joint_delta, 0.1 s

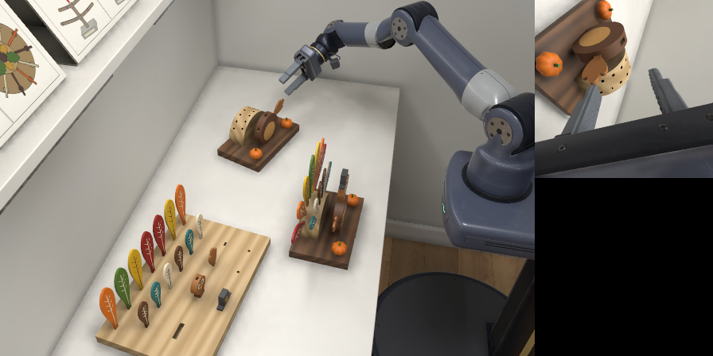R joints 45 81 32 62 83 -34, 645 -314 168, 57 67 -47, 16 47 87, 60. Torso joints 577. Base. Camera 377 1083 1096, 17 -72 -68, -97 -23 0

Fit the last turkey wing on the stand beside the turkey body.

R460405644488424461500 B500500500
